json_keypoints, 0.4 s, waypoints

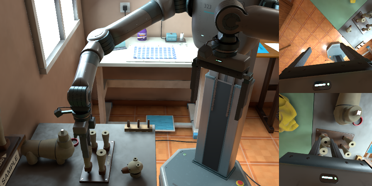R 734 -212 121, 0 0 -100, -78 -62 0, 39. L 597 232 457, 0 0 -100, 0 -100 0, 128. Base. Camera 1258 498 920, -66 -54 -52, -64 77 0
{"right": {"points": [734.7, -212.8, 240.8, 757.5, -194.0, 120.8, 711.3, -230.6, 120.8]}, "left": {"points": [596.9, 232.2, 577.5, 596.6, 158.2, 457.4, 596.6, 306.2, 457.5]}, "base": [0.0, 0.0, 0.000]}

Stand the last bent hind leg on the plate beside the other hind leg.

{"right": {"points": [733.8, -211.5, 228.5, 753.7, -196.0, 108.4, 714.1, -228.1, 108.5]}, "left": {"points": [596.7, 231.4, 577.6, 596.5, 157.5, 457.6, 596.5, 305.5, 457.7]}, "base": [-0.1, -0.1, 0.001]}
